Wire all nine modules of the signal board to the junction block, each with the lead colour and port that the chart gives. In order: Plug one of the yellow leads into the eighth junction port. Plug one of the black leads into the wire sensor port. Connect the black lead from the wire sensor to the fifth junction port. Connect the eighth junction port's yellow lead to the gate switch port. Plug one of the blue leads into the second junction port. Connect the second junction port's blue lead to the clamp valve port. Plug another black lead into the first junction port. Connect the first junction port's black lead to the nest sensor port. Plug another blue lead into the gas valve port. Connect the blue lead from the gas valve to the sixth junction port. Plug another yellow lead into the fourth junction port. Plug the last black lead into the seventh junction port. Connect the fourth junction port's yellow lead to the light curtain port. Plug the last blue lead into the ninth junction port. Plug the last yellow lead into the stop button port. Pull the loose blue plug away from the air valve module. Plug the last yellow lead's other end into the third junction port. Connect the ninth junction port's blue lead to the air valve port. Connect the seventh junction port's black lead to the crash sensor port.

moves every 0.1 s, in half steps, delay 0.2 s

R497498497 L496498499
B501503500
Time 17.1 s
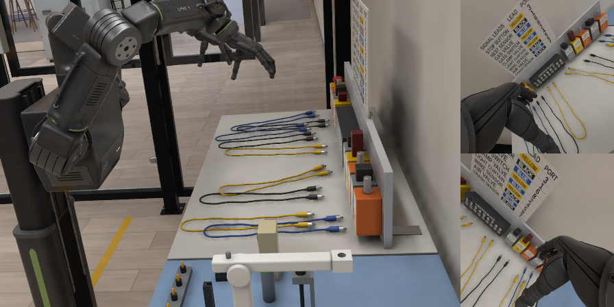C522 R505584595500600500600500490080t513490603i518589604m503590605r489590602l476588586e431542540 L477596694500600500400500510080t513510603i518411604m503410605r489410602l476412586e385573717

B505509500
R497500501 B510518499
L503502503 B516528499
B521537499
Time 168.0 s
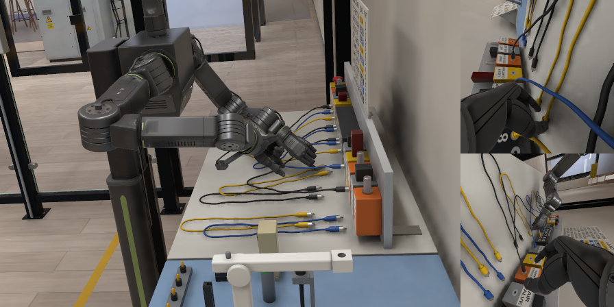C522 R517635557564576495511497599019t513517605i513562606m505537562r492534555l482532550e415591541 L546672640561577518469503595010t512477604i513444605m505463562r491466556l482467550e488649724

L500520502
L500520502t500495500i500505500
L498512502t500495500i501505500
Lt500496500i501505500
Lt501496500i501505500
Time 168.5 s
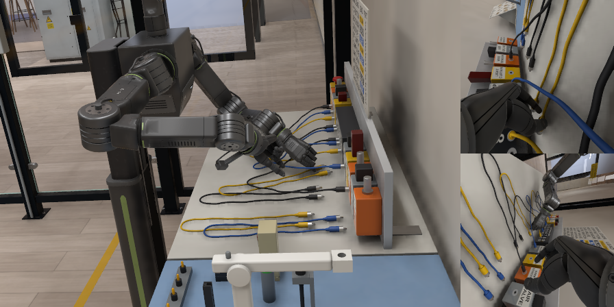C522 R517635557564576495511497599019t513517605i513562606m505537562r492534555l482532550e415591541 L546675640561577518469503595004t512473604i513449605m505463562r491466556l482467550e487649724

Lt501495500i501506500
Li501507499
Lt501494498i501508497
Lt501488496i502514495m500500498r500500498l500500498
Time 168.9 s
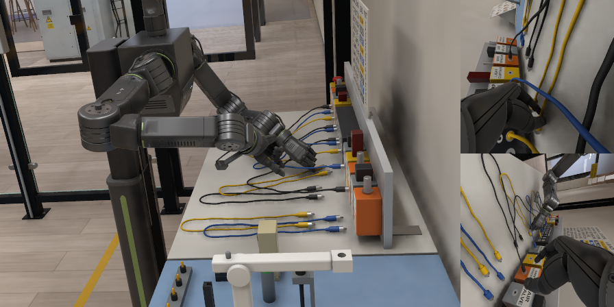C522 R517635557564576495511497599019t513517605i513562606m505537562r492534555l482532550e415591541 L546675640562577518469503595000t512469605i513452606m505463562r491466556l482467550e487649724

Lt502483494i503518493m500500497l501500498
Lr500500497
L495500494m500500497l501499498
L485502477m500500497r500500498
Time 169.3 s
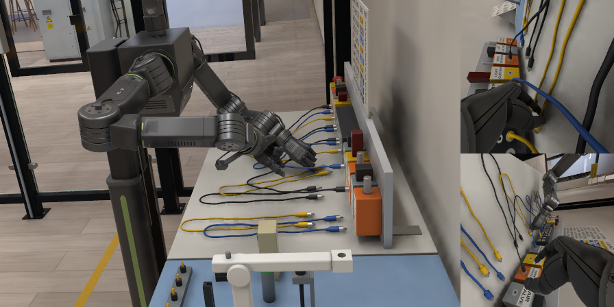C522 R517635557564576495511497599019t513517605i513562606m505537562r492534555l482532550e415591541 L546675639562577518469503595000t512468605i514453606m505463561r492466554l482467549e487649724

L479496460r500500498l500500498
L474484449
L477458454500500500500m500500497r500500498l500500498
L481426470t502487495i498514494r500500498
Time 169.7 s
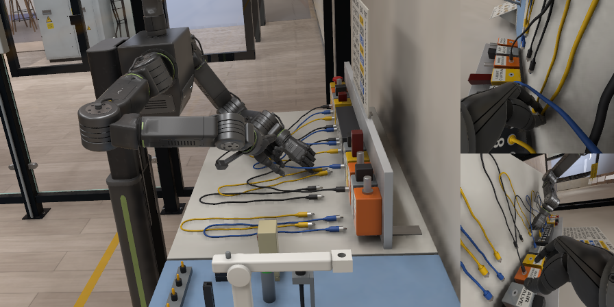C522 R517635557564576495511497599019t513517605i513562606m505537562r492534555l482532550e415591541 L545674637562577518469503595000t512468605i518455606m505463557r492466552l482467547e487649721

L490404499498504500500t502491497i497510496r500500498l500499498
L497398527498508500500t502492498i498508497m500499499r500499498
L509418561500514500500i502509497r500499499l500499499
L519448595500524500500t504489497i502511496
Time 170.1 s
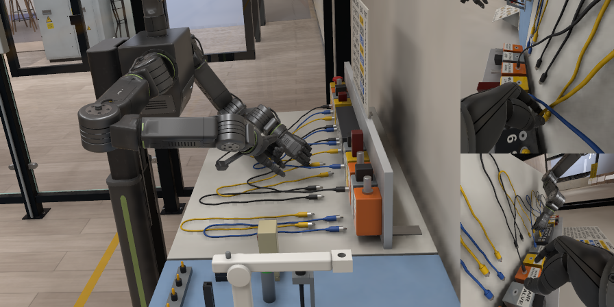C522 R517635557564576495511497599019t513517605i513562606m505537562r492534555l482532550e415591541 L542665631561577517469503595000t509468605i514455606m505463555r492467550l482466545e488648715

L528476620500532500500t504488496i502513495r500499499e522466638
L533490635500536500500t504487496i502514495m500500499l500499499
L534496641500536500500t504485495i502515494
L534498641500538500500t505484494i503517493r500499499
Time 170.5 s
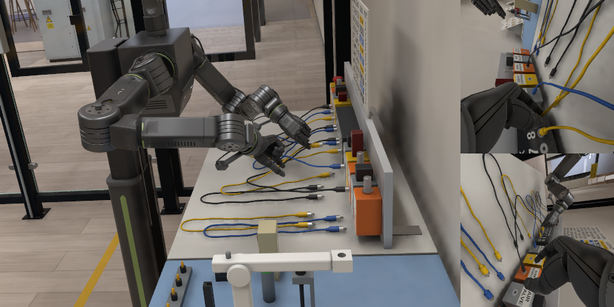C522 R517635557564576495511497599019t513517605i513562606m505537562r492534555l482532550e415591541 L544655642563577510480503598000t509468605i514454606m505462554r492465549l482466544e493645728

L535506633500536500500
L537516619500532500500
L539526592500524500500
L535534558
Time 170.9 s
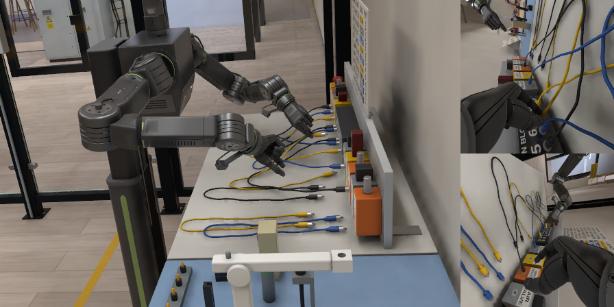C522 R517635557564576495511497599019t513517605i513562606m505537562r492534555l482532550e415591541 L550655664564577497501503600000t509468605i514455606m505462553r492464547l482465543e493635754

L525534527t505486495i503514494
L513526511t504490497i502510496
L506514503t504491498i501509497m500500501r500500501
Ll501501501
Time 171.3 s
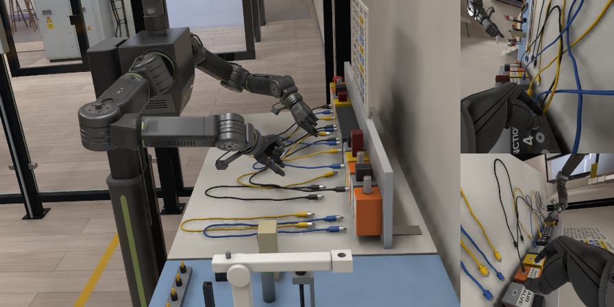C522 R517635557564576495511497599019t513517605i513562606m505537562r492534555l482532550e415591541 L555660675563577490512503599000t510468605i514455606m505462553r492464547l482465543e491628764

L500502502m500500502
L498500502r500500501
hold
hold
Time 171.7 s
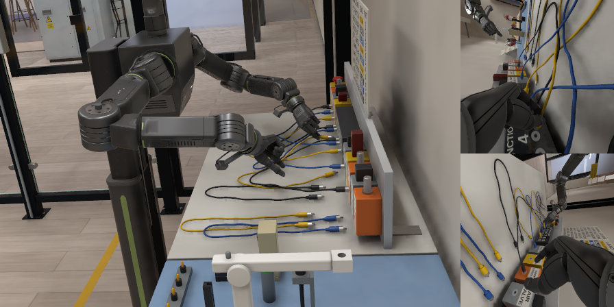C522 R517635557564576495511497599019t513517605i513562606m505537562r492534555l482532550e415591541 L556662675563577490512503599000t510468605i514454606m505462554r492464548l482465544e491628764

hold
hold
hold
L507498507498496500500
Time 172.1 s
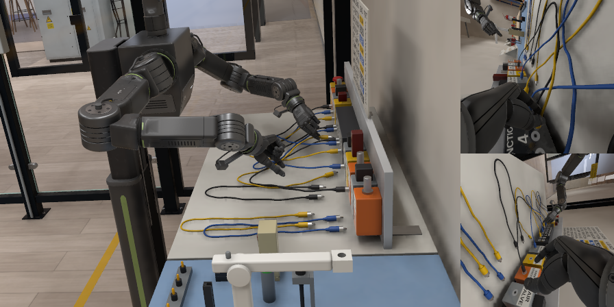C522 R517635557564576495511497599019t513517605i513562606m505537562r492534555l482532550e415591541 L556662675563577490512503599000t510468605i514454606m505462555r492464549l482466544e491628763

L517498510498492500500
L523498509
L523498505
L516498502500498498500
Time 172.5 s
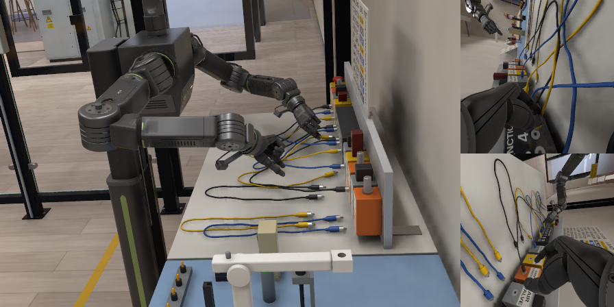C522 R517635557564576495511497599019t513517605i513562606m505537562r492534555l482532550e415591541 L557662676563577491510503599000t510468605i514454606m505462555r492464549l482466544e491628763

hold
Lt503490497i501511497l500500501
Lt503488496i502512496
Lt503486495i502514495m500500499r499500499l500500499
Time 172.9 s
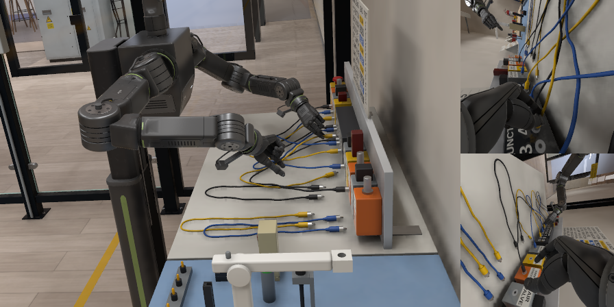C522 R517635557564576495511497599019t513517605i513562606m505537562r492534555l482532550e415591541 L560662676564577492508504600000t511468605i514454606m505462555r492464549l482466544e492628762

Lt503484495i502514495m500500498
L500500500500496500500t502482494i501515494
L499500494500484500500t503481493i502516493r500499499l500499499
L501500488500472500500
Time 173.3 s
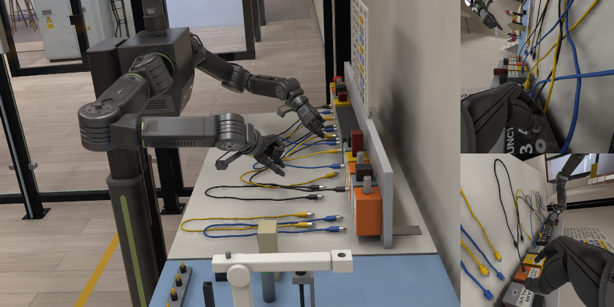C522 R517635557564576495511497599019t513517605i513562606m505537562r492534555l482532550e415591541 L561662676564577492508504600000t511469606i515456606m505462554r491464548l482466544e492629762

L502498484500462500500t501486495i498512495m500500499
L506498483500456500500t503485495i502514495
L511498487500454500500t504483494i503516494
L515498492500456498500t504482493i503517493
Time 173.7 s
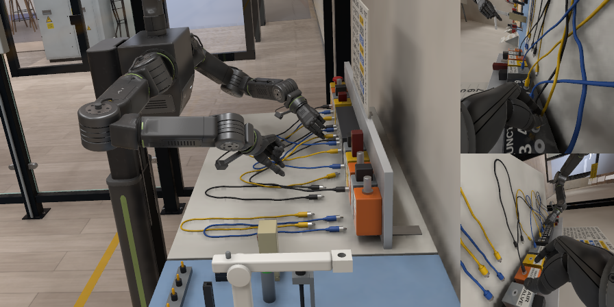C522 R517635557564576495511497599019t513517605i513562606m505537562r492534555l482532550e415591541 L560662675564577500496503600000t510468605i514455606m505462553r491464547l482465543e491633759

L520498498500468498500t503481493
L526498501
L526500501
L525502503502502498500
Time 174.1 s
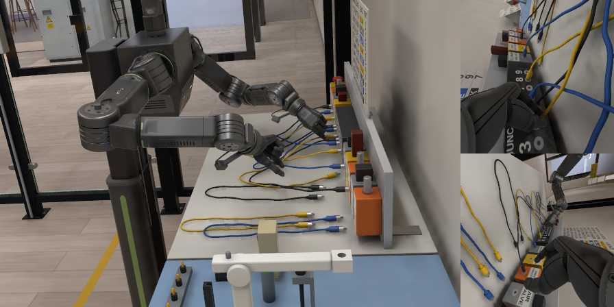C522 R516635557564576495511497599019t513517605i513562606m505537562r492534555l482532550e416591541 L561662673562577514473504596000t511471606i515458605m505462552r491464547l482465543e490639751

L515502504502516498500
L509500509500532498500
L503500512500542498500
L497500512498548498500
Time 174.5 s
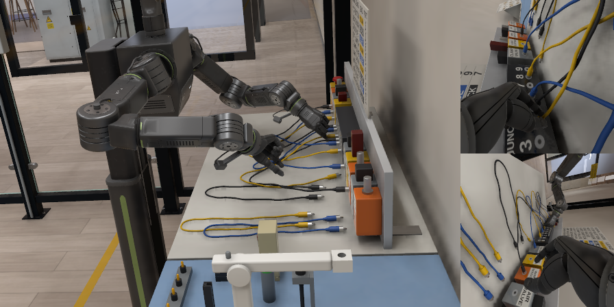C522 R516635557565576495511497599019t513517605i513562606m505537562r492534555l482532550e416591541 L563662673562577515472503596000t511472606i515459605m505462552r491464547l482465543e491639750

L495500513500550500500
L495500513500548500500
L497498510500534500500
hold
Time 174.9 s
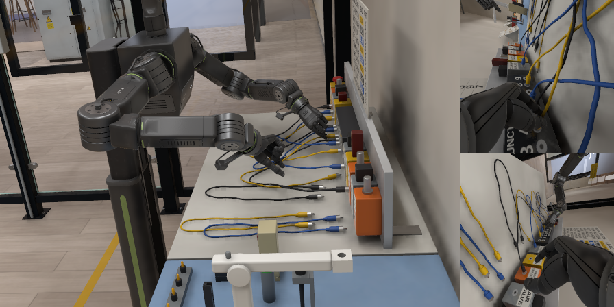C522 R517635557564576495511497599019t513517605i513562606m505537562r492534555l482532550e416591541 L562662674564577500497503600000t511471606i515458605m505462552r491464547l482465543e493632758

hold
hold
hold
hold
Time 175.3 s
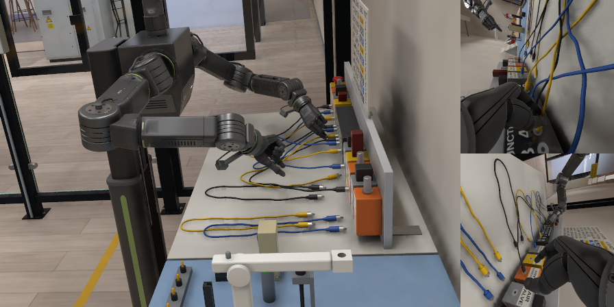C522 R517635557564576495511497599019t513517605i513562606m505537562r492534555l482532550e415591541 L562662674564577491511503599000t511469605i515456606m505462552r491464547l482465543e495628761

hold
L494500503
L490498503t502489496i500508497m500500502r500501501l500500501
L486496504t502503499i499494500m500500505r500501503l500501503
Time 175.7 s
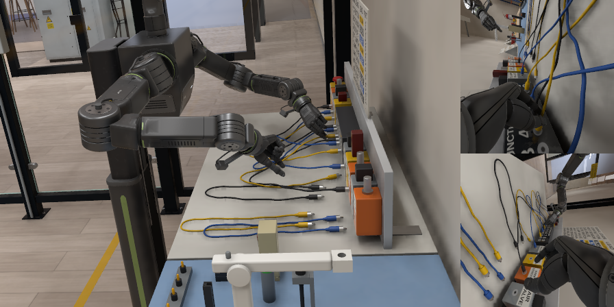C522 R517635557564576495511497599019t513517605i513562606m505537562r492534555l482532550e415591541 L562662674564577490512503599000t511469605i515456606m505462552r491464547l482465543e495627761

L480490502t501513500i498485500m500501509r500503506l501503505
L469472493t502514499i499483499r500502506l501502505
L462456480498502500500i499486499
L458460444498506500500i499494499m500500502l500500502
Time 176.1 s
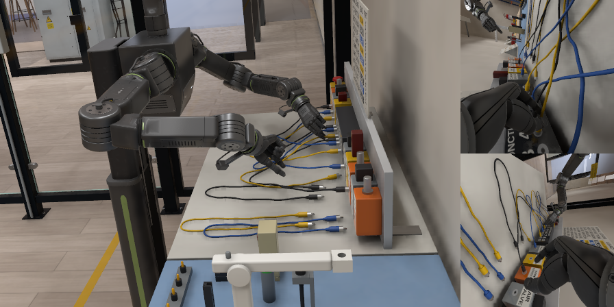C522 R517635557564576495511497599019t513517605i513562606m505537562r492534555l482532550e415591541 L560661675564577490512503599007t512475605i513448606m505463559r492466552l482467546e494627762

L458476412500510500500t500501500i500499500r500500502
L459490386500514500500l500500501
L460496374500514500500
L457496372500514500500i500501500
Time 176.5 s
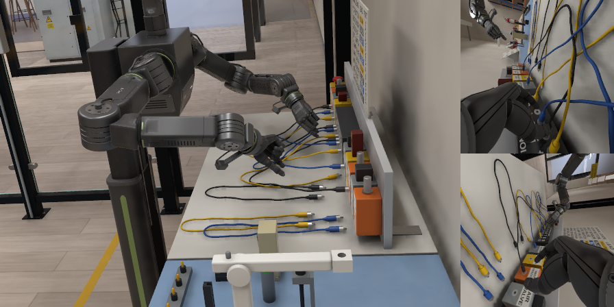C522 R517635557564576495511497599019t513517605i513562606m505537562r492534555l482532550e415591541 L554656665563577488515503599019t513483604i512438605m505463562r492466555l482467549e495629759

L457496372500514500500
L458496374500514500500
L458498374498514500500
L458498374498514498500
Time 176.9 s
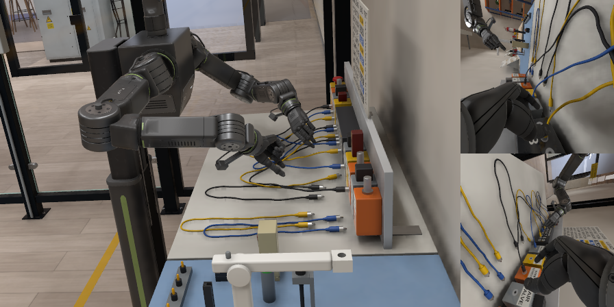C522 R517635557564576495511497599019t513517605i513562606m505537562r492534555l482532550e415591541 L547655644562577483523503597019t513482604i513439605m505463562r492466556l482467550e501633743

L460500374498514498500
L462512379500514500500
L468528393500512500500
L478542426
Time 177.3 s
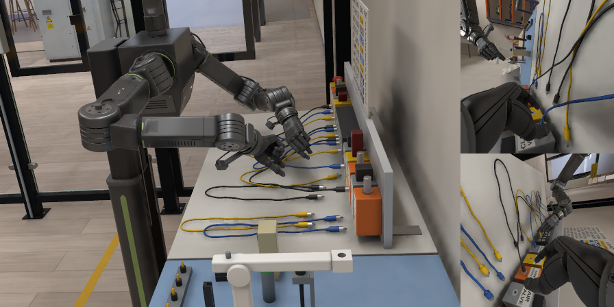C522 R517635557564576495512497599019t513517605i513562606m505537562r492534555l482532550e415591541 L541656623561577478530503595019t513482604i513439605m505463562r492466556l482467550e504636726

L487548459
L494538487
L498524498
hold
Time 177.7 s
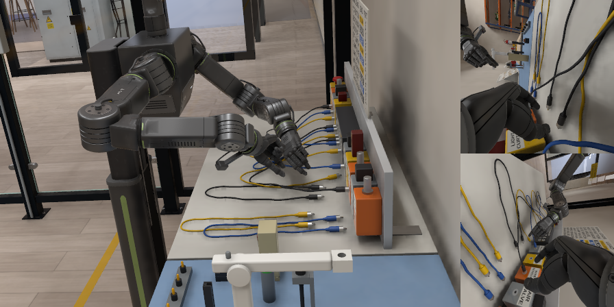C522 R517635557564576495512497599019t513517605i513562606m505537562r492534555l482532550e415591541 L538662610559577476534503594019t513482604i513439605m505463562r492466556l482467550e503636713

hold
hold
hold
hold
hold
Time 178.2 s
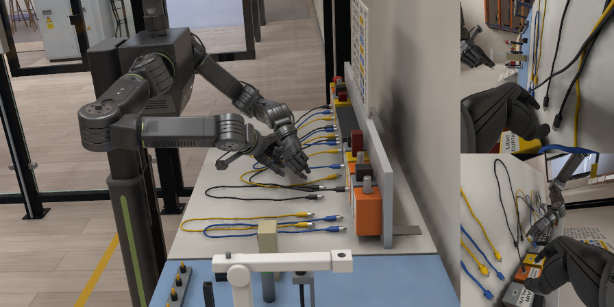C522 R517635557564576495511497599019t513517605i513562606m505537562r492534555l482532550e415591541 L538664610559577476534503594019t513482604i513439605m505463562r492466556l482467550e502637713

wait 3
L500512502t500495500i500505500
L502526502500502500500
L502540502i500505500
L502544502t500496500i500505500
L500544502t500496500i500505500
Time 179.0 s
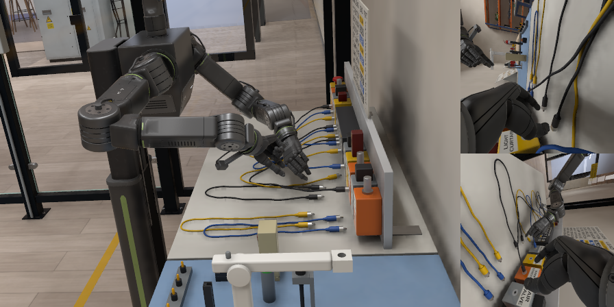C522 R517635557564576495511497599019t513517605i513562606m505537562r492534555l482532550e415591541 L538666610559577476534503594014t513479604i513442605m505463562r492466556l482467550e502638713

L500538502i500505500
L498526502t500496500i501505500
Lt500496500i501505500
Lt500496500i501505500
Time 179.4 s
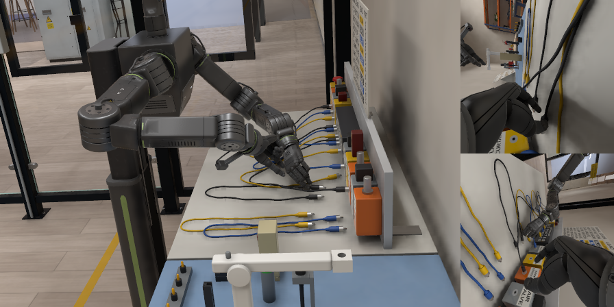C522 R517635557564576495511497599019t513517605i513562606m505537562r492534555l482532550e415591541 L539673610559577475535503594007t513475604i513447605m505463562r492466556l482467550e500639712

Lt500496500i500505500
Lt500495500i500506500
Li501507499
Lt501499500i501504499
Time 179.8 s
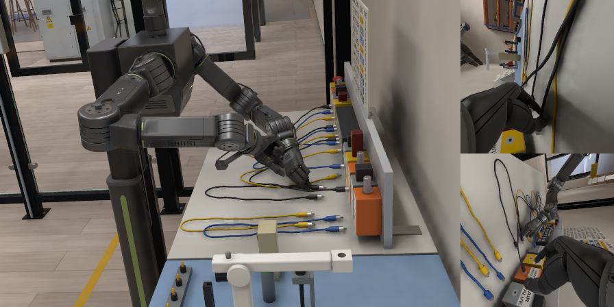C522 R517635557564576495511497599019t513517605i513562606m505537562r492534555l482532550e415591541 L539675610559577475535503594001t512471604i513451606m505463562r492466556l482467550e500639712

Lt502492498i502510497m500500499r500500499
Lt502487495i503515494m500500497r500500497l500500498
Lt502484494i503518493l501500498
L498496504m500500497
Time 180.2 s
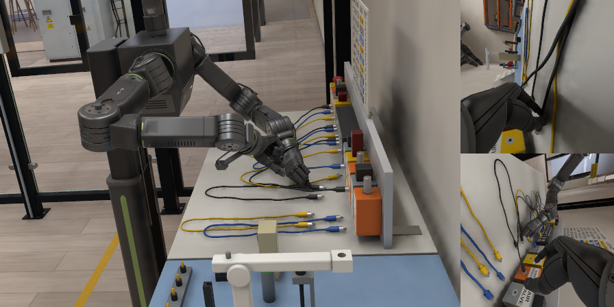C522 R517635557564576495511497599019t513517605i513562606m505537562r492534555l482532550e415591541 L538675610559577475535503594000t512470605i514453606m505463562r492466556l482467550e500639712

L496480504500498500500m500500497r500500498l501499498
L496456502500496500500r500500498
L494426503500494500500t501489497i501512496m500500497r500500498l500500498
L493408507500492500500t501493498i501509497r500500498l500500498
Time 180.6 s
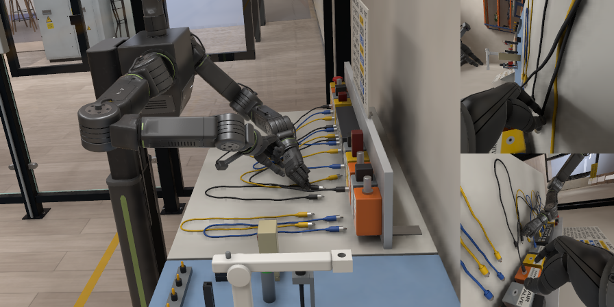C522 R517635557564576495511497599019t513517605i513562606m505537562r492534555l482532550e415591541 L538674610559577475535503594000t512469605i514455606m505463558r492466553l483467547e500639713

L497404525500490498500m500500498r500499498
L505414548500488498500t502490497i502510497
L517442579500486500500t502488496i502511496m500499499r500499499l500499499
L528468602500484500500t502487496i502512496m500499499r500499498
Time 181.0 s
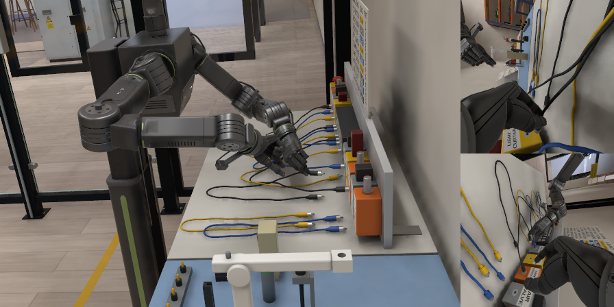C522 R517635557564576495511497599019t513517605i513562606m505537562r492534555l482532550e415591541 L538661611560577478531503595000t512470605i514456606m505463555r492466550l482466545e502638713

L533488617500484500500t502485496i502513495m500499498l500499499
L536498625500484500500t501485495i501515494l500499499
L538500625500484500500t501484494i500516493r500499499
L538504623500486500500t501484494l500500499e478496593
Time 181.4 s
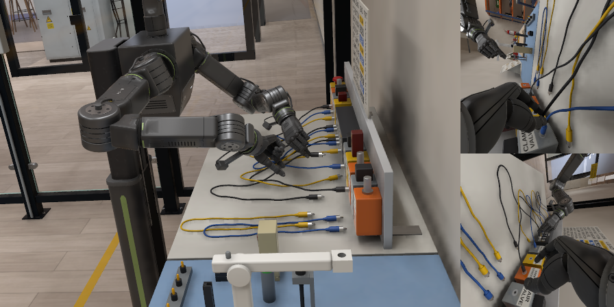C522 R517635557564576495511497599019t513517605i513562606m505537562r492534555l482532550e415591541 L542654625562576483523503597000t513469605i517456606m505462554r492465548l482465544e503637725

L538514608500486500500e477496579
L538526588500490500500i500516493
L532536555500492500500
L525538529t504489496i501512495
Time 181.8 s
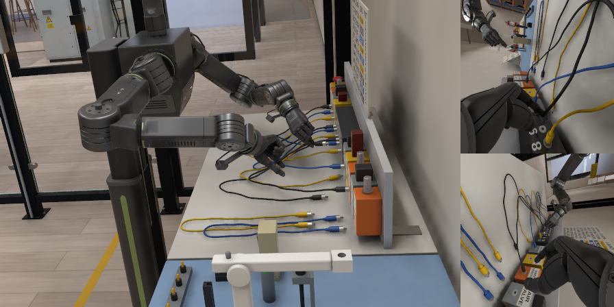C522 R517635557564576495511497599019t513517605i513562606m505537562r492534555l482532550e415591541 L548655644563576488515504599000t510468604i515456606m505462553r492464547l482465543e499636740

L517530512t503493498i500509497
L509518505m500501501r500500501l501500501
Lm500501502
Ll500501502
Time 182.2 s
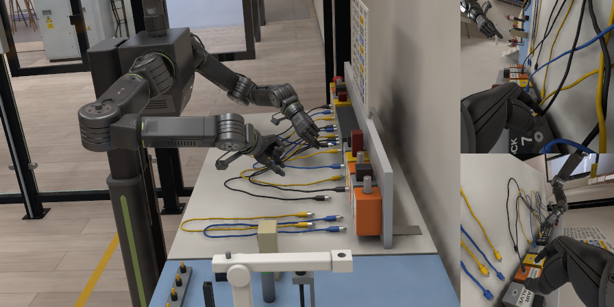C522 R517635557564576495511497599019t513517605i513562606m505537562r492534555l482532550e415591541 L553661651563577490512504599000t510468604i515455606m505462553r492464547l482465543e497636745

L498500502
hold
hold
L500500500500496504500
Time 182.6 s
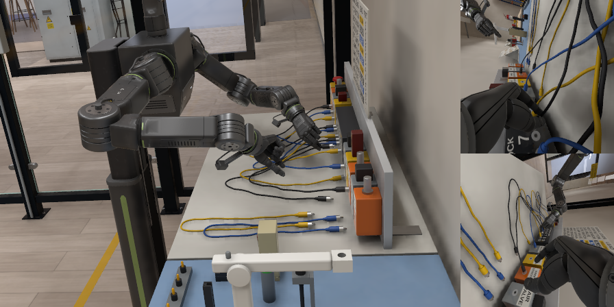C522 R517635557564576495511497599019t513517605i513562606m505537562r492534555l482532550e415591541 L553662651564576490512504599000t510469605i514456606m505463555r492464548l482466545e497636745

L502500500501490508500
L504500500502482514500
L506500499502476516500
L504500500502478516500
L502500500501482512500
